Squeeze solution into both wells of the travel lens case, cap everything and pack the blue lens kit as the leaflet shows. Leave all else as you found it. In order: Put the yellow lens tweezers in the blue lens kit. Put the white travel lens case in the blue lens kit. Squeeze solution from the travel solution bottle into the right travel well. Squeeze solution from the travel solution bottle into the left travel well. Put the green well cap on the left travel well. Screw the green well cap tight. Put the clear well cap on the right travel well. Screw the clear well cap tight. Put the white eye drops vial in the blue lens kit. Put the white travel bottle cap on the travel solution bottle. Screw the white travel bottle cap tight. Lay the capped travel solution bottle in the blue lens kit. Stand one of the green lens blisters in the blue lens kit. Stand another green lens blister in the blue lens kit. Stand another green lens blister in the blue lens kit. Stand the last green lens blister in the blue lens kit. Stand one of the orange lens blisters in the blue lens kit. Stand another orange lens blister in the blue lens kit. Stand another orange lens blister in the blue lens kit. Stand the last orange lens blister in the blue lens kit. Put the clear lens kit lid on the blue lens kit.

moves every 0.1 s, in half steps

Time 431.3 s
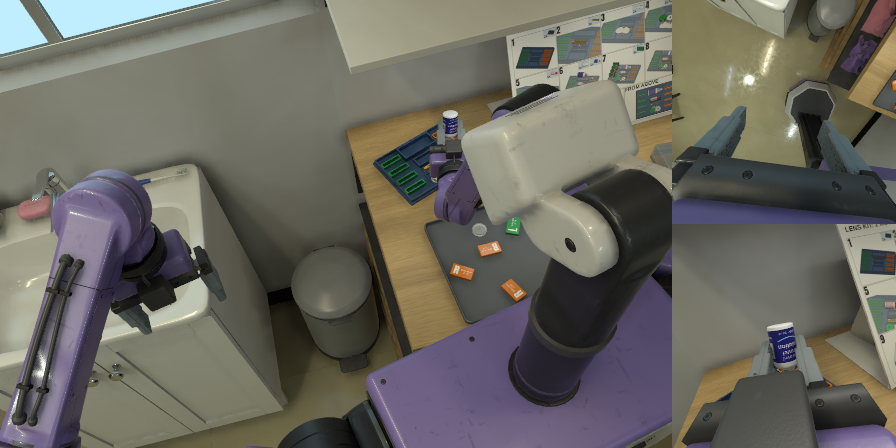C555 R532724466507503600600500493030e548644385 L426658331500600500592500539094e405643260

hold
hold
hold
hold
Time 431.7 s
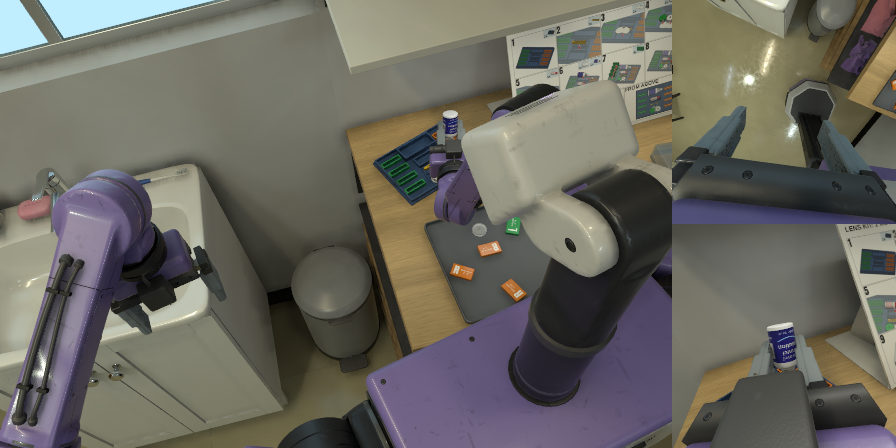C555 R532724466507503600600500493030e548644385 L426658331500600500592500539094e405643260

hold
hold
hold
hold
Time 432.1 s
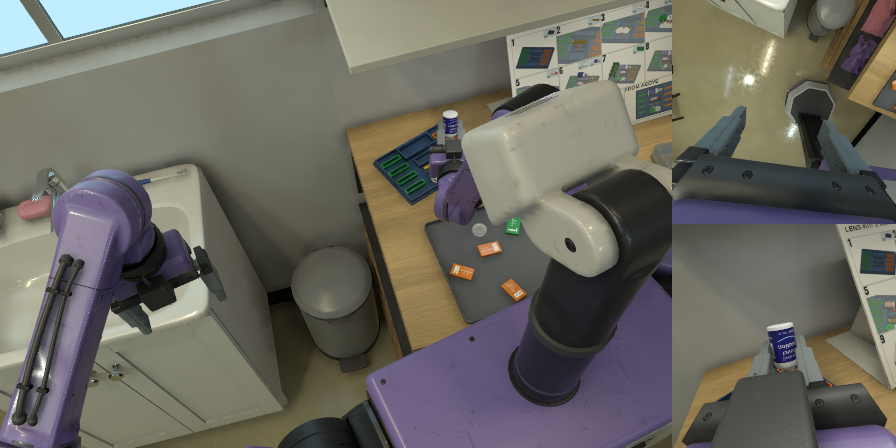C555 R532724466507503600600500493030e548644385 L426658331500600500592500539094e405643260

hold
hold
hold
hold
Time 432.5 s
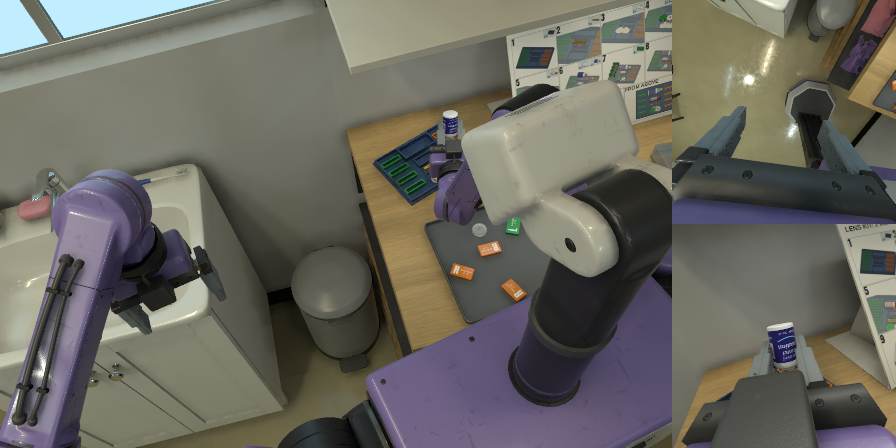C555 R532724466507503600600500493030e548644385 L426658331500600500592500539094e405643260

hold
hold
hold
hold
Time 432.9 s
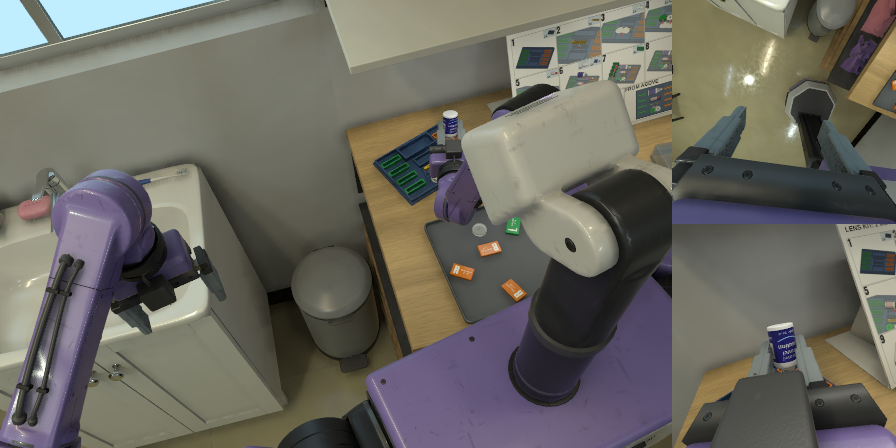C555 R532724466507503600600500493030e548644385 L426658331500600500592500539094e405643260

hold
hold
hold
hold
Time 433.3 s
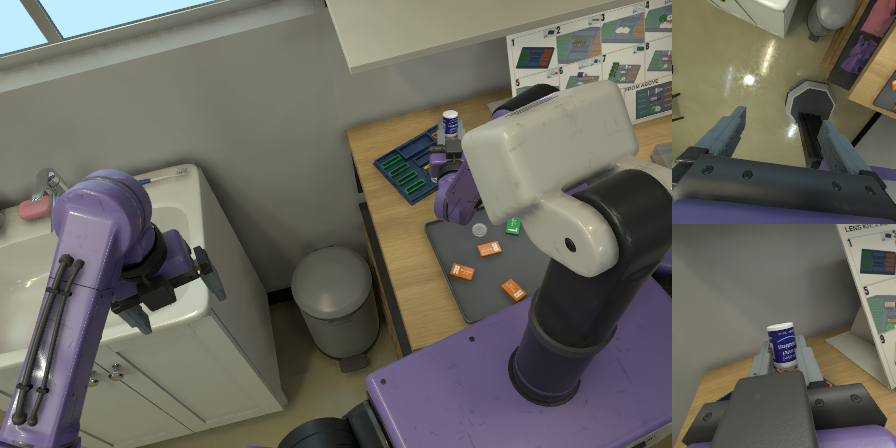C555 R532724466507503600600500493030e548644385 L426658331500600500592500539094e405643260

hold
hold
hold
hold
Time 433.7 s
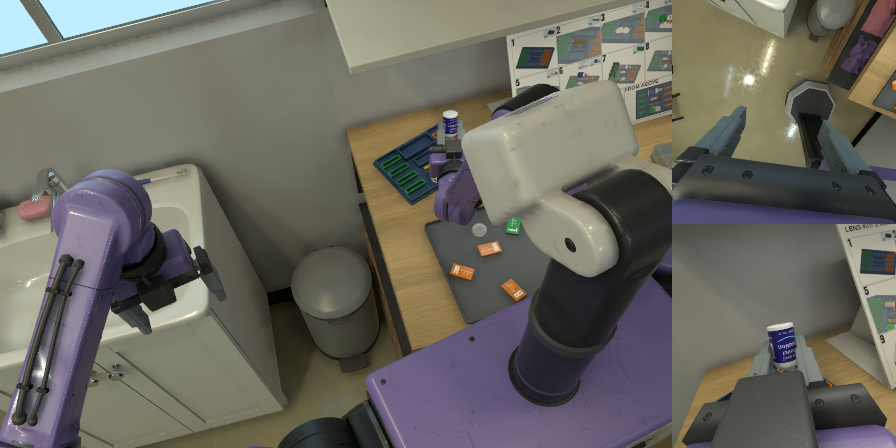C555 R532724466507503600600500493030e548644385 L426658331500600500592500539094e405643260

hold
hold
hold
hold
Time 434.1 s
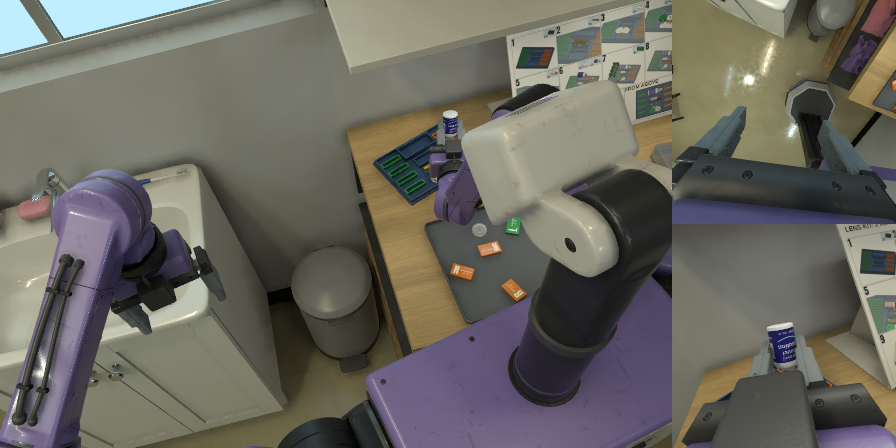C555 R532724466507503600600500493030e548644385 L426658331500600500592500539094e405643260

hold
hold
hold
hold
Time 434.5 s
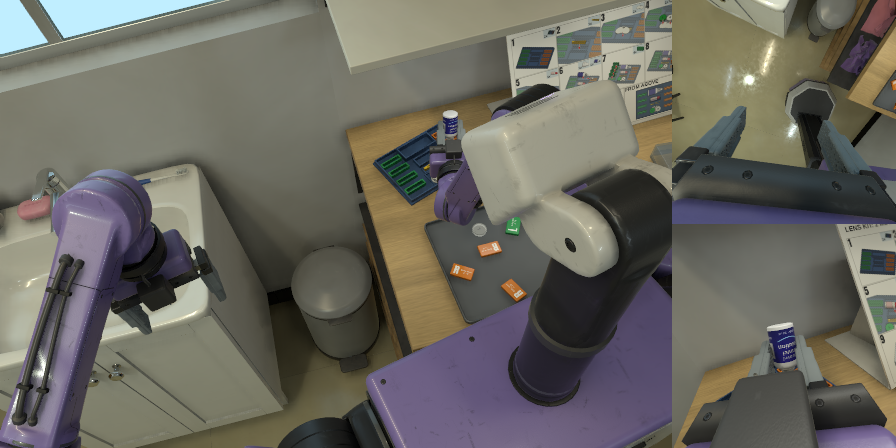C555 R532724466507503600600500493030e548644385 L426658331500600500592500539094e405643260

hold
hold
hold
hold
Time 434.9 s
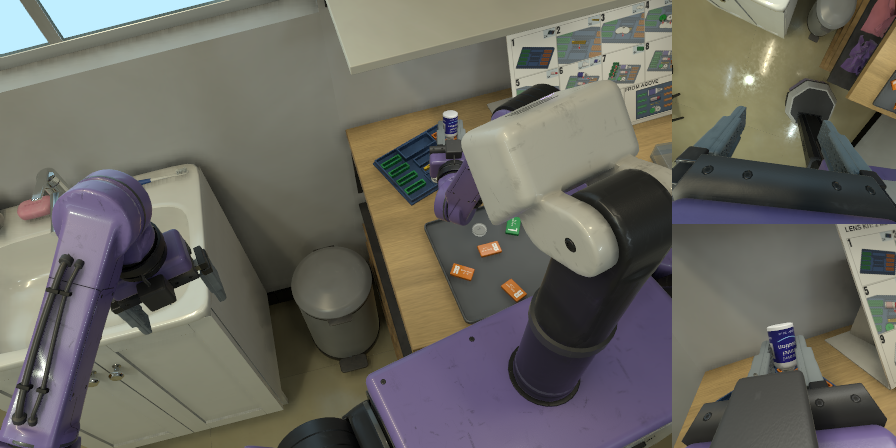C555 R532724466507503600600500493030e548644385 L426658331500600500592500539094e405643260

hold
hold
hold
hold
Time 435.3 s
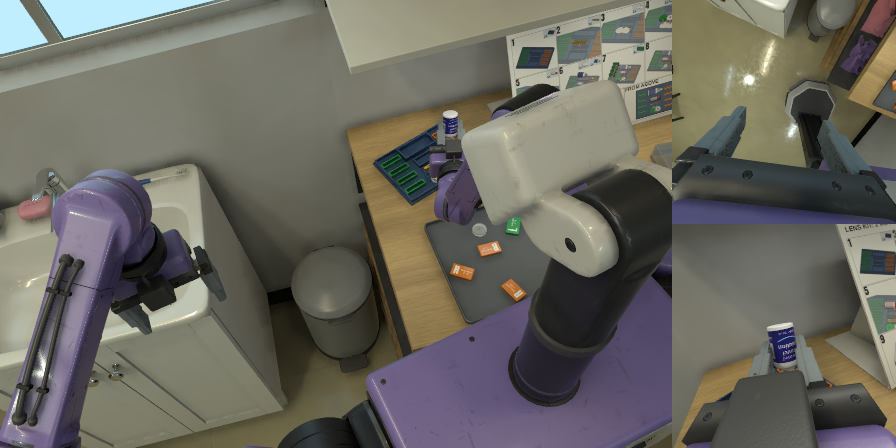C555 R532724466507503600600500493030e548644385 L426658331500600500592500539094e405643260

hold
hold
hold
hold
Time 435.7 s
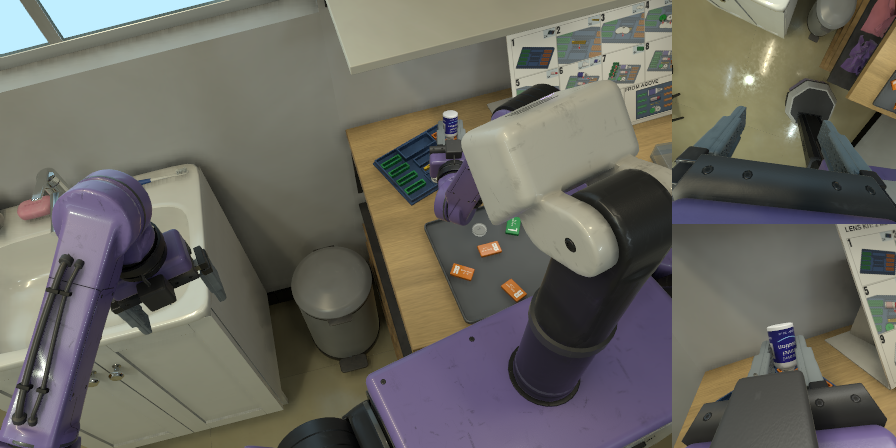C555 R532724466507503600600500493030e548644385 L426658331500600500592500539094e405643260

hold
hold
hold
hold
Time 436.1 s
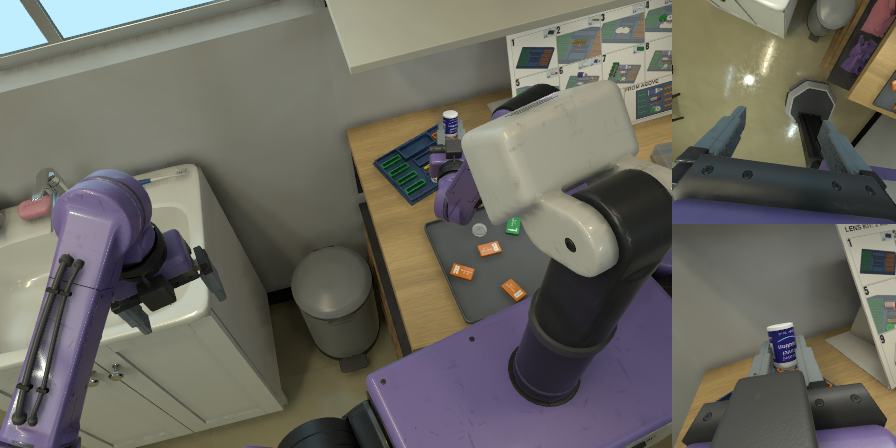C555 R532724466507503600600500493030e548644385 L426658331500600500592500539094e405643260

hold
hold
hold
hold
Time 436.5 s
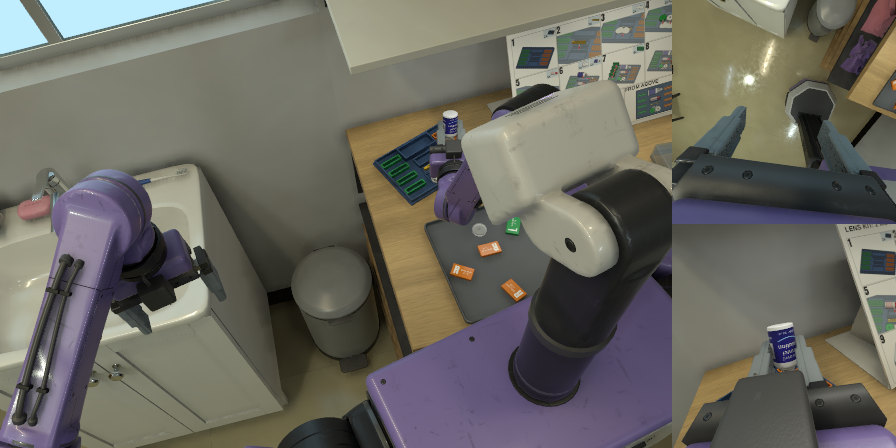C555 R532724466507503600600500493030e548644385 L426658331500600500592500539094e405643260

hold
hold
hold
hold
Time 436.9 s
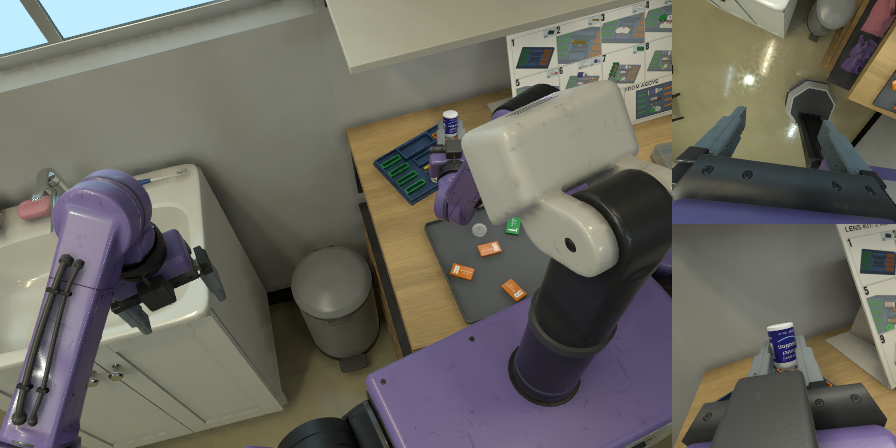C555 R532724466507503600600500493030e548644385 L426658331500600500592500539094e405643260

hold
hold
hold
hold
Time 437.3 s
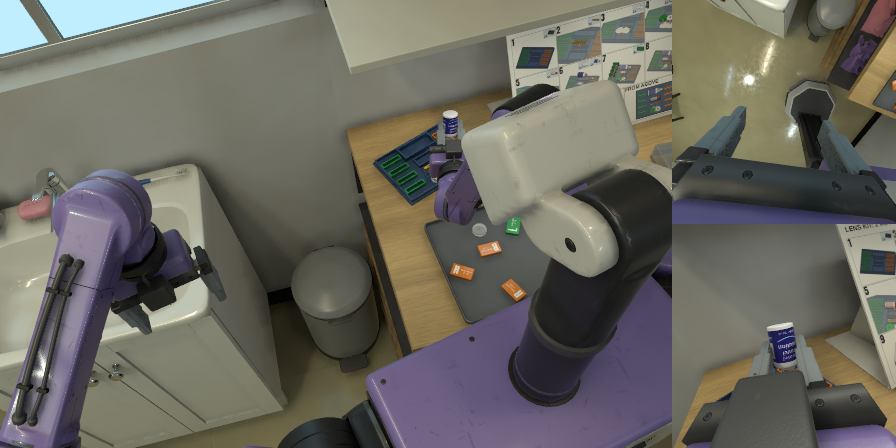C555 R532724466507503600600500493030e548644385 L426658331500600500592500539094e405643260

hold
hold
hold
hold
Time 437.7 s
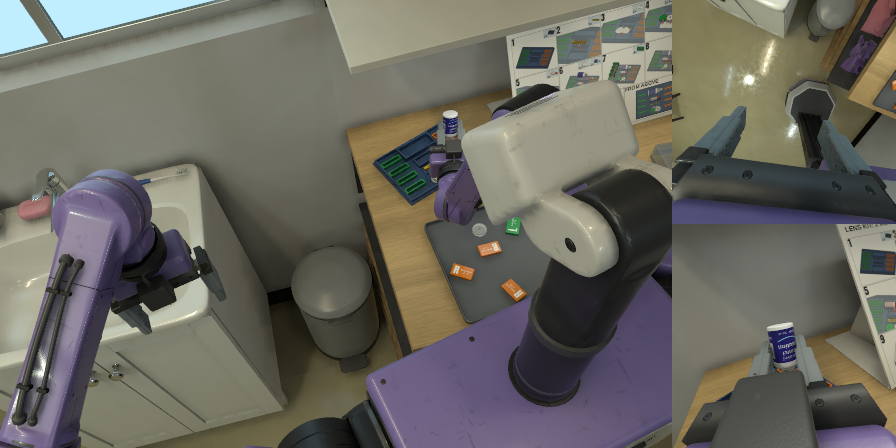C555 R532724466507503600600500493030e548644385 L426658331500600500592500539094e405643260

hold
hold
hold
hold
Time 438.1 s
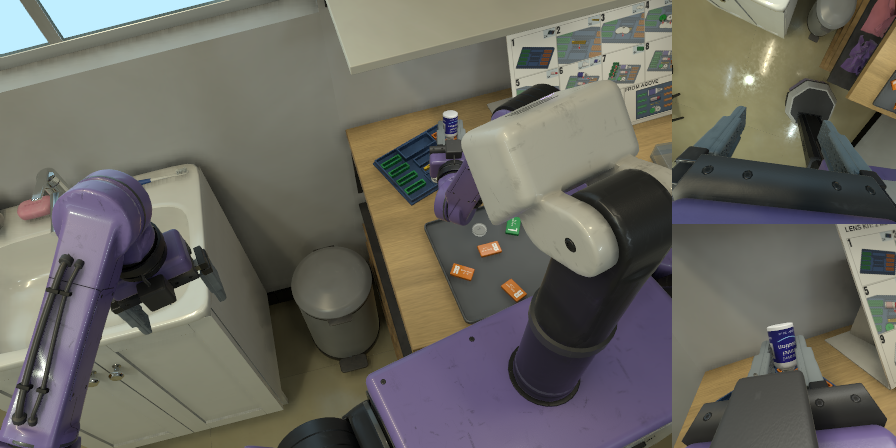C555 R532724466507503600600500493030e548644385 L426658331500600500592500539094e405643260

hold
hold
hold
hold
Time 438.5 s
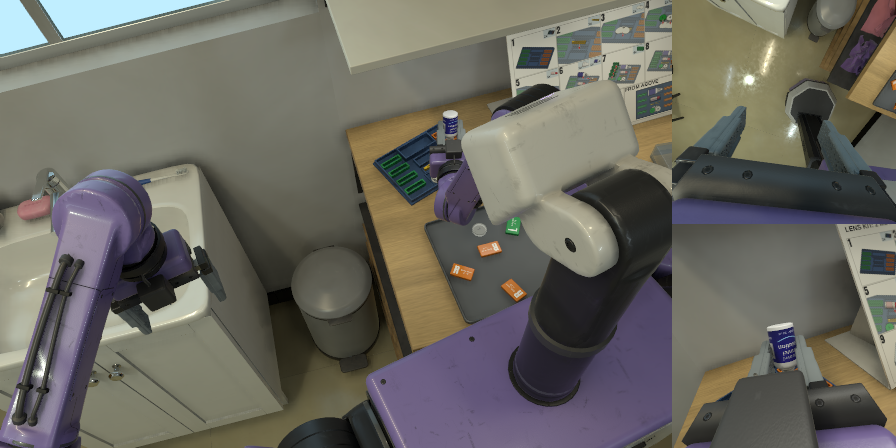C555 R532724466507503600600500493030e548644385 L426658331500600500592500539094e405643260

hold
hold
hold
hold
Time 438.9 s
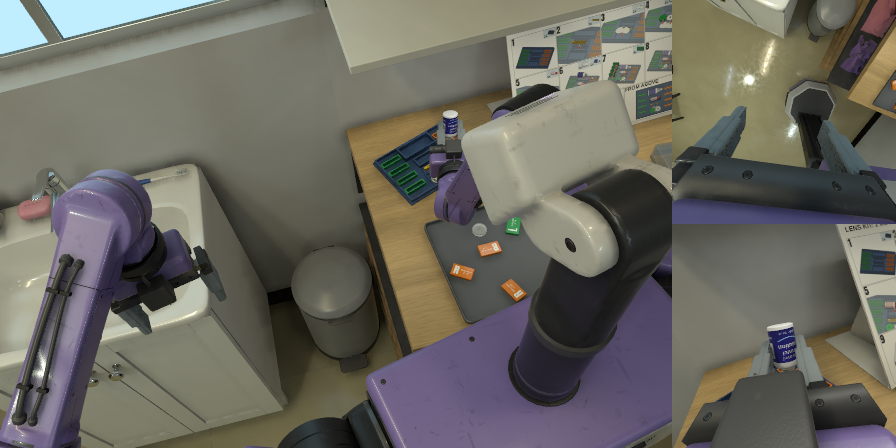C555 R532724466507503600600500493030e548644385 L426658331500600500592500539094e405643260

hold
hold
hold
hold
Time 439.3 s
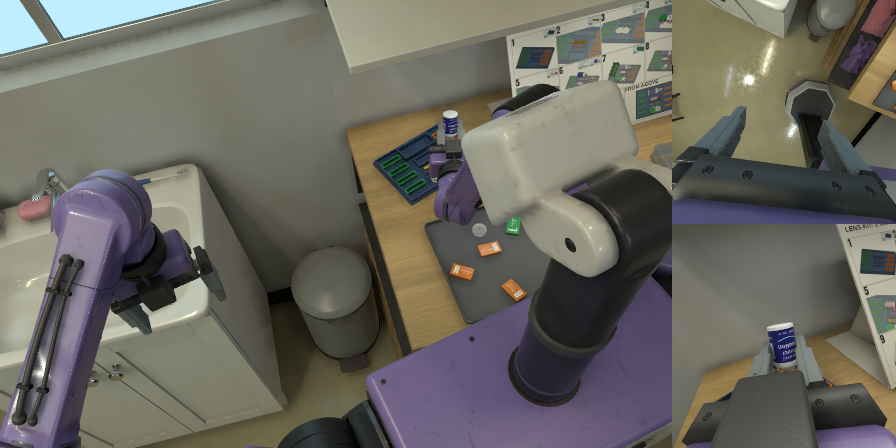C555 R532724466507503600600500493030e548644385 L426658331500600500592500539094e405643260

hold
hold
hold
hold
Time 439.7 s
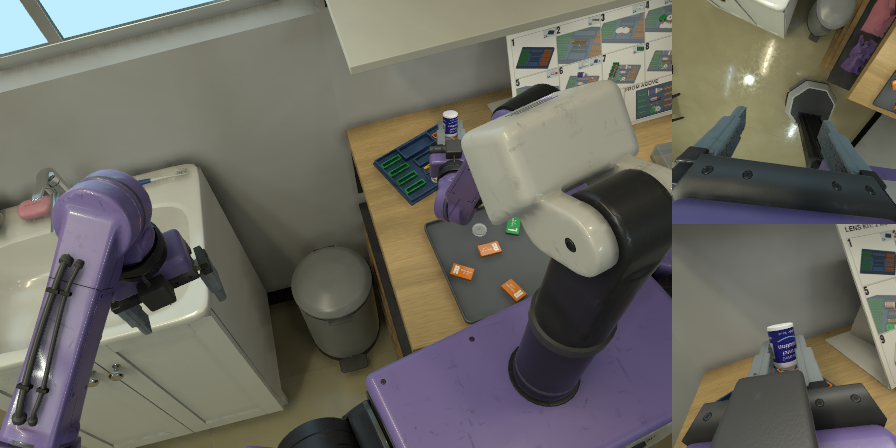C555 R532724466507503600600500493030e548644385 L426658331500600500592500539094e405643260

hold
hold
hold
hold
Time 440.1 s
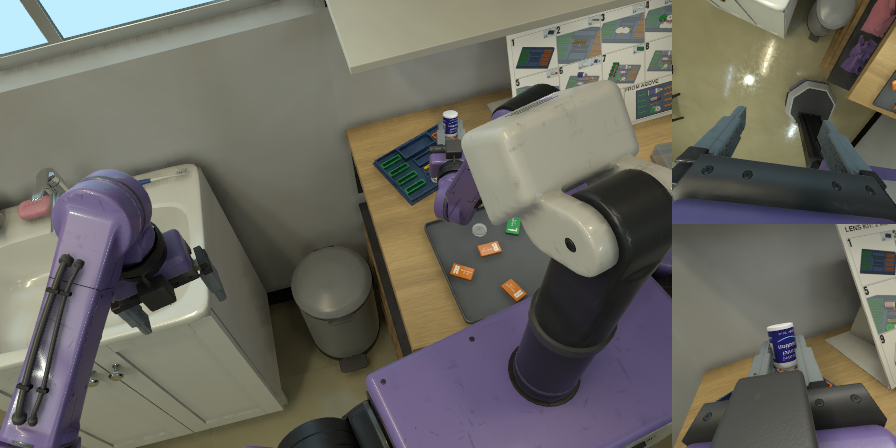C555 R532724466507503600600500493030e548644385 L426658331500600500592500539094e405643260

hold
hold
hold
hold
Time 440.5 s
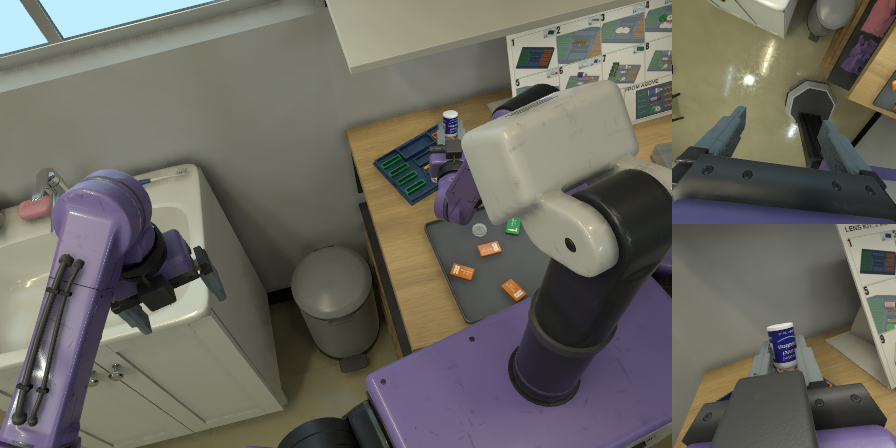C555 R532724466507503600600500493030e548644385 L426658331500600500592500539094e405643260

hold
hold
hold
hold
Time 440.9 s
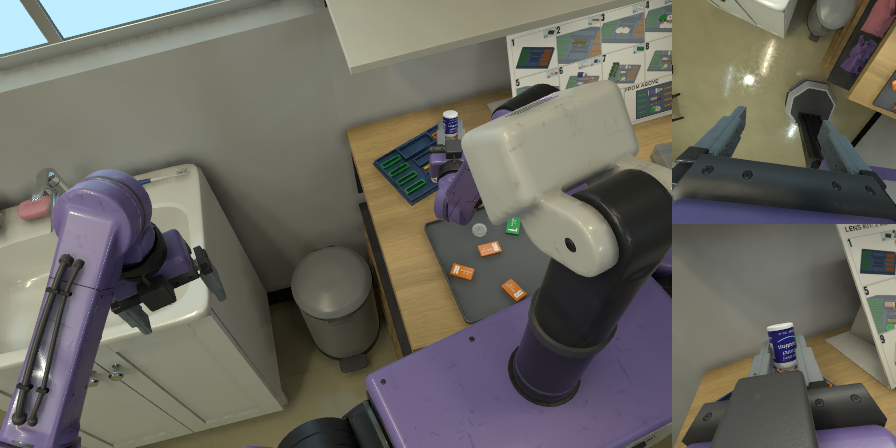C555 R532724466507503600600500493030e548644385 L426658331500600500592500539094e405643260

hold
hold
hold
hold
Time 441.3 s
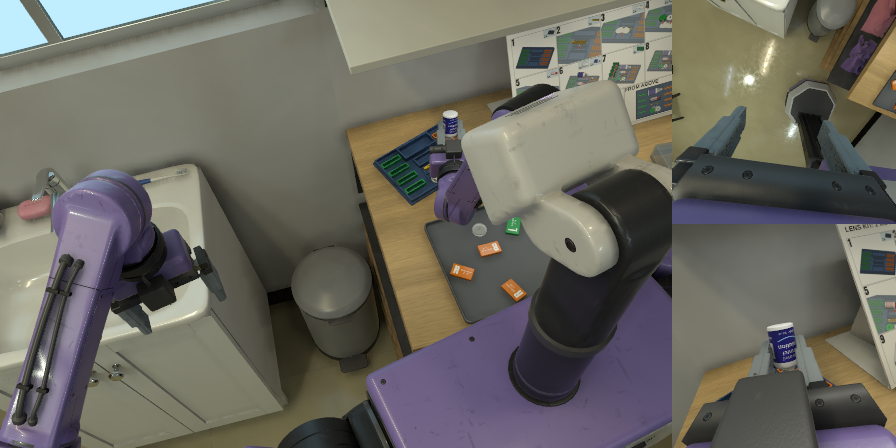C555 R532724466507503600600500493030e548644385 L426658331500600500592500539094e405643260

hold
hold
hold
hold
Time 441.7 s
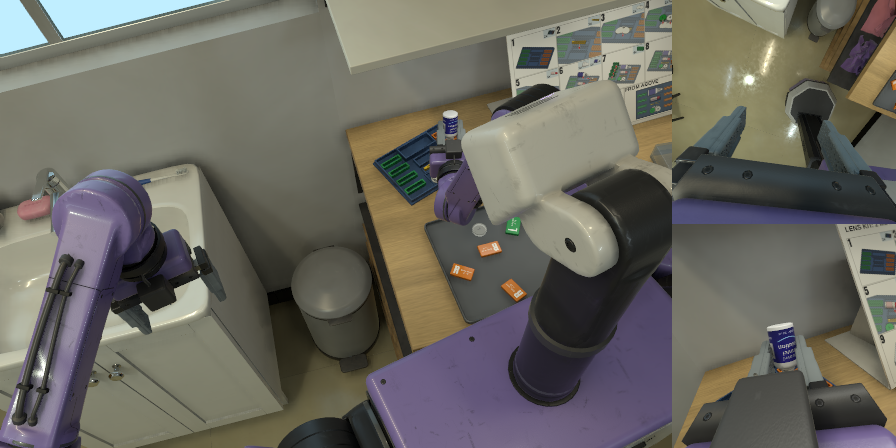C555 R532724466507503600600500493030e548644385 L426658331500600500592500539094e405643260

hold
hold
hold
hold
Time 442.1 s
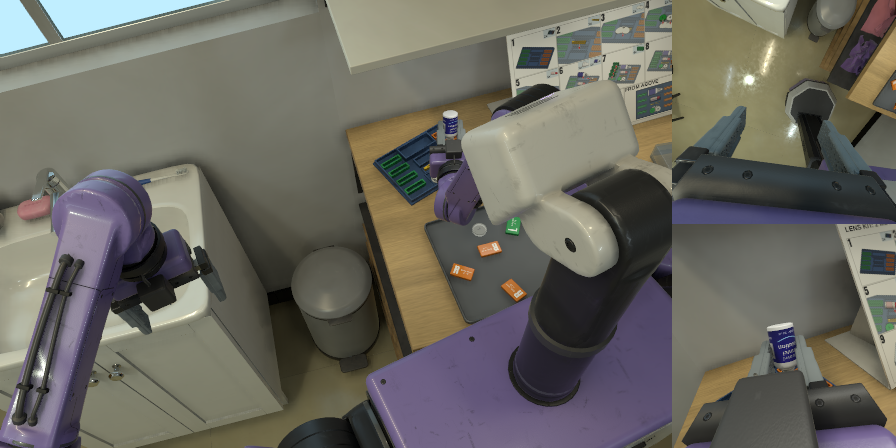C555 R532724466507503600600500493030e548644385 L426658331500600500592500539094e405643260

hold
hold
hold
hold
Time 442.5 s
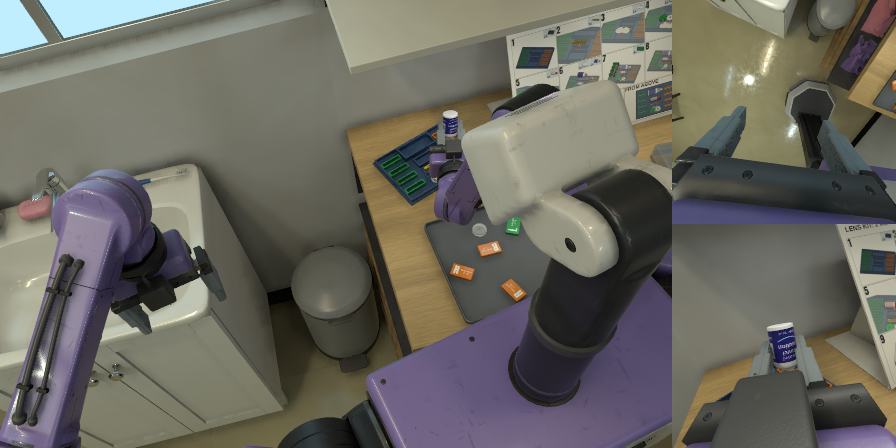C555 R532724466507503600600500493030e548644385 L426658331500600500592500539094e405643260

hold
hold
hold
hold
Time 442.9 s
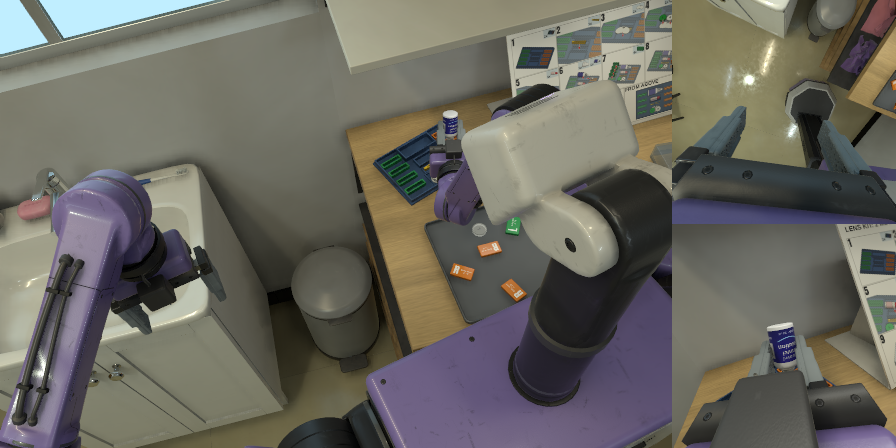C555 R532724466507503600600500493030e548644385 L426658331500600500592500539094e405643260

hold
hold
hold
hold
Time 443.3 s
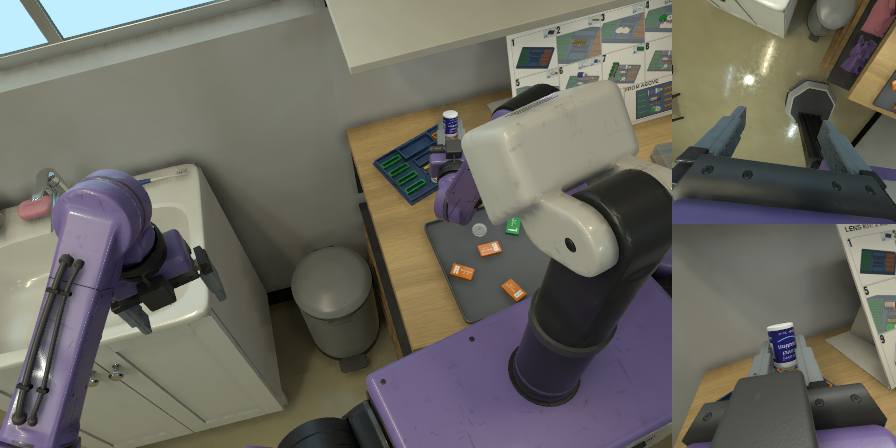C555 R532724466507503600600500493030e548644385 L426658331500600500592500539094e405643260

hold
hold
hold
hold
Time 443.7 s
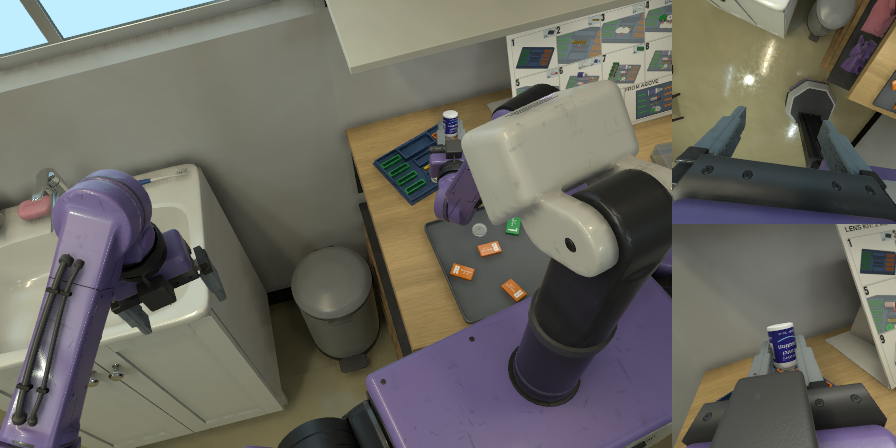C555 R532724466507503600600500493030e548644385 L426658331500600500592500539094e405643260

hold
hold
hold
hold
